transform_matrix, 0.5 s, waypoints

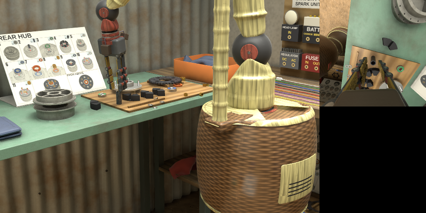R 462 267 929, 5 -12 -99, 91 42 -1, 36. Base. Camera -975 1071 1306, 79 -55 -27, -57 -82 -1
matrix: -0.414 0.909 0.049 0.462 0.901 0.416 -0.123 0.267 -0.132 -0.007 -0.991 0.929; gripper: 0.036
base: 0.000 0.000 0.000

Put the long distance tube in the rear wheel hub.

matrix: -0.417 0.909 -0.009 0.467 0.909 0.417 -0.002 0.256 0.001 -0.009 -1.000 0.925
